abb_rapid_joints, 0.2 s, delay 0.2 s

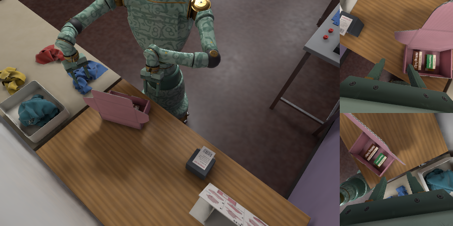R joints 77 37 -46 83 118 -131 31, 575 -250 319, 19 17 -97, 79 -62 5, 54. L joints 84 29 -79 109 96 -117 106, 515 104 259, 44 5 -89, -12 -99 -12, 60. Torso joints 376. Base. Camera 1210 416 1334, -48 -15 -86, -29 96 0
T_ROB_R: MoveAbsJ [76.7,36.7,-46.4,83.2,118.3,-131.3,31.4], vmax, fine, tool0;
T_ROB_R: g_MoveTo 54.1;
T_ROB_L: MoveAbsJ [84.2,28.8,-78.8,108.6,95.5,-117.5,106.4], vmax, fine, tool0;
T_ROB_L: g_MoveTo 60.0;
Set_torso [375.8];
Set_base [0.0,0.0,0.0];

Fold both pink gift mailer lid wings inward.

T_ROB_R: MoveAbsJ [86.9,30.7,-48.6,65.4,127.4,-143.2,15.6], vmax, fine, tool0;
T_ROB_R: g_MoveTo 50.1;
T_ROB_L: MoveAbsJ [86.9,28.8,-72.5,102.9,100.3,-116.5,81.6], vmax, fine, tool0;
T_ROB_L: g_MoveTo 55.0;
Set_torso [374.9];
Set_base [-0.2,0.0,0.0];
